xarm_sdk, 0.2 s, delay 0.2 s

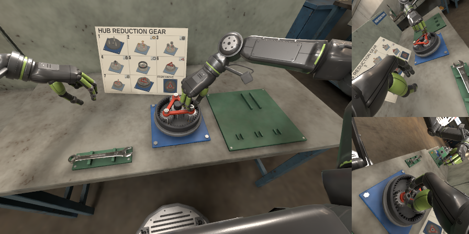R 451 -125 109, 9 9 -99, -34 94 5, 10, tips 15 33 125, 24 59 126, 6 56 125, -10 43 56, -22 42 51. L 478 222 171, 6 -17 -98, -34 93 -18, 26, tips 15 -27 124, 23 -67 126, 6 -67 125, -10 -40 66, -21 -39 59. Base. Head -9 50. Camera 98 -12 484, 63 -10 -77, -16 -99 0
right.set_servo_cartesian([450.9, -125.3, 108.9, 177.0, 6.3, -160.6])
right.set_gripper_position(87)
right.move_thumb(15.5, 32.6, 124.6)
right.move_index(23.9, 58.8, 125.6)
right.move_middle(6.4, 56.1, 124.6)
right.move_ring(-10.4, 42.7, 56.0)
right.move_little(-21.8, 41.8, 51.2)
left.set_servo_cartesian([478.3, 222.1, 170.6, -169.8, -0.2, -160.1])
left.set_gripper_position(226)
left.move_thumb(15.0, -26.5, 124.3)
left.move_index(23.3, -67.0, 125.6)
left.move_middle(6.1, -67.1, 125.1)
left.move_ring(-9.9, -40.1, 65.7)
left.move_little(-20.9, -38.6, 59.3)
base.move(0.0, 0.0, 0.0)
head.move(-9.0, 50.1)

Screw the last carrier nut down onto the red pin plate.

right.set_servo_cartesian([451.9, -125.9, 108.9, 176.0, 4.3, -182.9])
right.set_gripper_position(0)
right.move_thumb(16.5, 44.6, 121.6)
right.move_index(21.9, 48.8, 122.6)
right.move_middle(6.3, 54.6, 123.9)
right.move_ring(-10.7, 43.0, 55.6)
right.move_little(-21.3, 41.5, 51.7)
left.set_servo_cartesian([478.5, 222.2, 170.5, -169.9, -0.2, -160.1])
left.set_gripper_position(227)
left.move_thumb(15.0, -26.6, 124.4)
left.move_index(23.3, -67.0, 125.7)
left.move_middle(6.1, -67.9, 125.4)
left.move_ring(-10.0, -39.9, 65.1)
left.move_little(-20.6, -38.6, 59.4)
base.move(0.2, 0.1, 0.0)
